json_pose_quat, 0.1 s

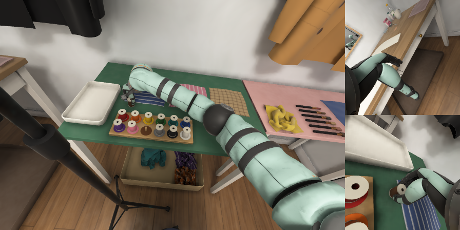R 728 -39 32, 0 0 -100, 92 38 0, 26, tips 13 18 104, 17 58 105, 3 57 106. L 432 529 167, 0 -1 -100, -71 -70 0, 81, tips 13 10 103, 18 -89 104, 3 -89 105. Base. Head -20 32. Camera 241 -29 486, 59 -29 -75, -32 -94 11
{"right": {"position": [0.728, -0.039, 0.032], "rotation": [0.000, -0.556, -0.831, 0.001], "gripper": 0.026, "thumb": [0.013, 0.018, 0.104], "index": [0.017, 0.058, 0.105], "middle": [0.003, 0.057, 0.106]}, "left": {"position": [0.432, 0.529, 0.167], "rotation": [0.002, 0.923, -0.384, 0.002], "gripper": 0.081, "thumb": [0.013, 0.010, 0.103], "index": [0.018, -0.089, 0.104], "middle": [0.003, -0.089, 0.105]}, "base": [0.000, 0.000, 0.000], "head": [-0.347, 0.559]}

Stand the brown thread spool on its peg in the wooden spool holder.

{"right": {"rotation": [0.001, -0.556, -0.831, 0.000], "gripper": 0.018, "thumb": [0.013, 0.022, 0.104], "index": [0.017, 0.053, 0.105], "middle": [0.003, 0.051, 0.106]}, "left": {"position": [0.432, 0.529, 0.166]}, "head": [-0.346, 0.560]}
